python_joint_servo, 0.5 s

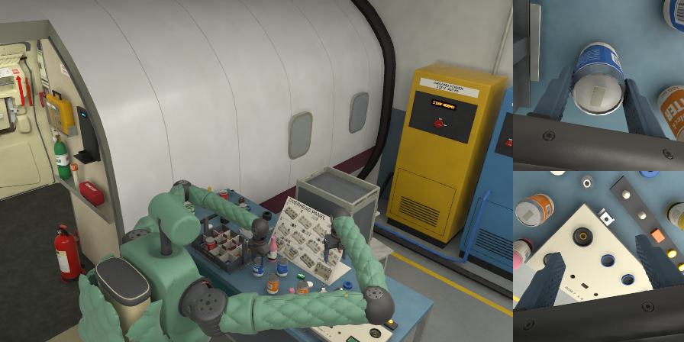R joints 113 55 -105 109 103 -89 -8, 738 -291 240, 0 1 -100, 87 -49 0, 76. L joints 87 39 -92 123 85 -88 85, 612 58 74, 0 0 -100, 1 -100 0, 51. Torso joints 663. Base. Camera -604 -1103 1447, 63 62 -46, 71 -70 3
right.servo_j([1.966, 0.952, -1.838, 1.895, 1.798, -1.546, -0.146])
right.gripper.move(0.076)
left.servo_j([1.517, 0.677, -1.604, 2.146, 1.490, -1.537, 1.479])
left.gripper.move(0.051)
torso.move(0.663)
base.move(0.000, 0.000, 0.000)

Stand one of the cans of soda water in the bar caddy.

right.servo_j([1.967, 0.953, -1.838, 1.897, 1.798, -1.546, -0.145])
left.servo_j([1.573, 0.700, -1.546, 2.169, 1.579, -1.592, 1.429])
left.gripper.move(0.043)
